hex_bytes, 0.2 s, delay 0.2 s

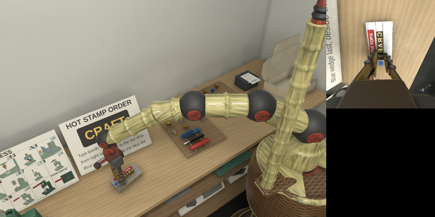R -309 1062 709, 3 100 -3, 67 -4 -74, 19. Base. Camera 1113, -6 66 75, 100 9 0

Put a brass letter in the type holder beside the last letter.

80F8078098427F57F9FFF800800800
